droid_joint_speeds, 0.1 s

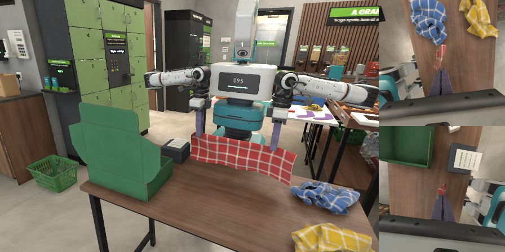R joints 91 30 -78 108 95 -101 -13, 404 -97 197, -1 0 -100, -100 -2 1, 3. L joints 93 52 -80 117 97 -100 -23, 396 213 197, 0 0 -100, 100 2 0, 2. Torso joints 403. Base. Camera 1186 205 558, -85 -38 -36, -42 91 2

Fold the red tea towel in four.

[0.06, 0.00, 0.00, -0.03, 0.06, -0.01, -0.02, 0.96, 0.04, -0.01, 0.03, -0.02, 0.05, -0.04, 0.00, 0.99, -0.001, 0.000, 0.000, 0.00]
